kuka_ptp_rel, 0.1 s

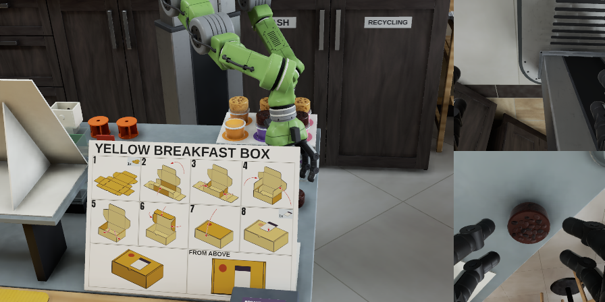R joints 4 26 30 38 150 96 63, 680 -248 845, 24 -3 -97, 12 99 0, 64, tips 19 -40 147, 18 40 146, -18 39 146, -18 -40 146. L joints -8 -36 -4 99 157 87 -108, 78 189 598, -25 0 -97, 0 -100 0, 126, tips 18 74 147, 18 -74 147, -18 -74 147, -18 74 147. Torso joints 731. Base. Camera 1596 -1004 1604, -73 47 -50, 56 83 -5

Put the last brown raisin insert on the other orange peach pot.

R: PTP_REL {A1 0.01, A2 0.08, A3 -0.22, A4 -0.05, A5 0.23, A6 -0.41, A7 -0.03}
R: GRIP(64.2)
